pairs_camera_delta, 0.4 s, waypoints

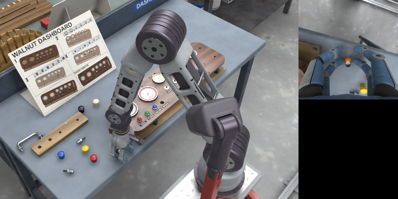R -98 207 1381, 1 67 74, -45 66 -59, 27, tips 19 -21 146, 18 22 147, -18 21 147, -18 -22 147. Base. Camera 1184, 0 -67 -74

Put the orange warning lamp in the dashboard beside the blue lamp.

position x=+0 y=+2 z=+2 rotation rx=-0.2 ry=+0.0 rz=-0.6 grip=-1 index index_x=+0 index_y=+0 index_z=+0 middle middle_x=+0 middle_y=+0 middle_z=+0 ring ring_x=+0 ring_y=+1 ring_z=+0 | base forward=+0 left=+1 turn_left=+0.0
